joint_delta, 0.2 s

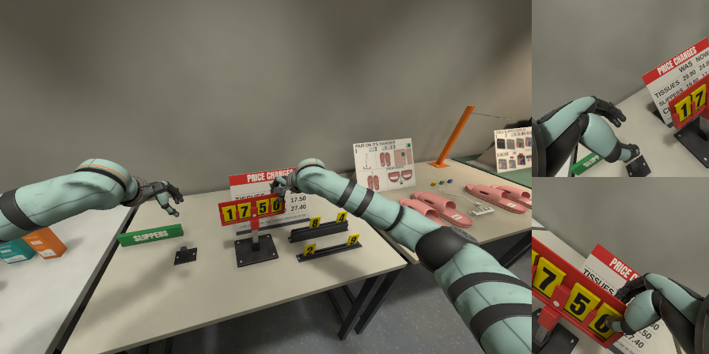R joints 71 37 -51 87 69 -73 71, 605 -34 248, 11 25 -96, 95 24 18, 22, tips 12 22 105, 20 57 105, 6 57 105. L joints 59 82 -43 122 85 -79 103, 493 249 302, 15 -31 -94, -97 -25 -7, 40, tips 13 -13 105, 20 -66 105, 5 -65 105. Torso joints 325. Base. Camera 112 1 628, 86 0 -52, 0 -100 0

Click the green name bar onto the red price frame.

R515508506508521480508501t500500500i500500500m500500500 L480505501484479524471501t500500500i500500500m500500500 B500500500
